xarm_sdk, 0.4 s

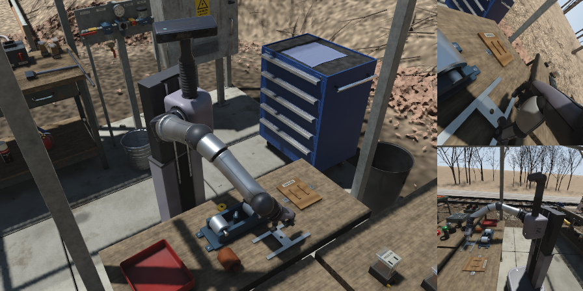R 618 -121 918, 3 -1 -100, 25 97 0, 30, tips 13 10 91, 13 68 91, 5 37 62, -8 34 56. Base. Camera 1052 -826 1870, -58 56 -59, 72 69 -4
arm.set_servo_cartesian([617.5, -121.0, 918.4, -179.8, 1.7, 165.4])
arm.set_gripper_position(312)
arm.move_thumb(12.9, 10.2, 90.8)
arm.move_index(13.1, 68.1, 91.2)
arm.move_middle(5.2, 36.7, 62.4)
arm.move_ring(-8.5, 34.0, 55.6)
base.move(0.0, 0.0, 0.0)

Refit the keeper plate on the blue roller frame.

arm.set_servo_cartesian([619.6, -120.1, 889.3, -180.2, 0.0, 165.5])
arm.set_gripper_position(314)
arm.move_thumb(12.9, 9.9, 91.4)
arm.move_index(12.7, 68.6, 90.8)
arm.move_middle(5.2, 36.6, 61.8)
arm.move_ring(-7.8, 34.0, 55.6)
